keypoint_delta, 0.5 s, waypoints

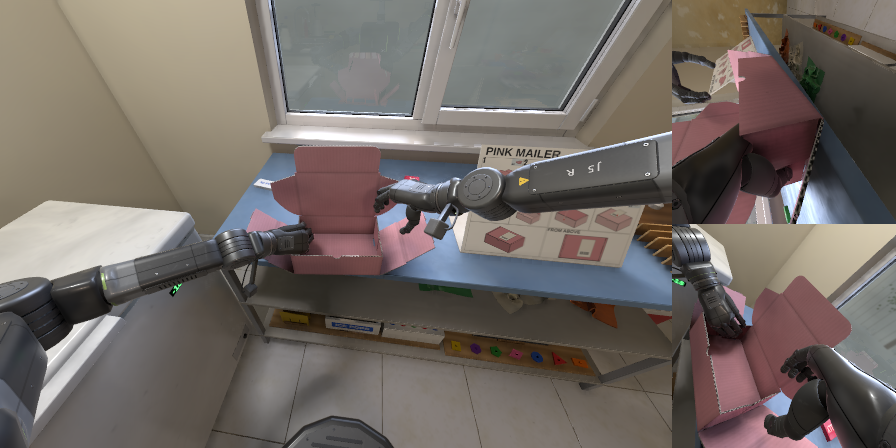R 128 379 415, -15 95 28, -66 -31 68, 63, tips 15 8 124, 21 85 125, 4 86 125, -12 85 122, -27 88 109. L -110 510 468, 2 60 80, -100 1 2, 0, tips 13 -40 123, 20 -52 125, 3 -52 124, -12 -52 121, -29 -51 110. Base. Head 6 38. Camera 543, -1 69 72, 100 1 0

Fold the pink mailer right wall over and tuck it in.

R504498503488499506515495514t500500500i500500500m500500500r500500500l499500500 L499514498499497502499497503t508463477i499522488m502510494r500505498l502503499 B500500500 E498502
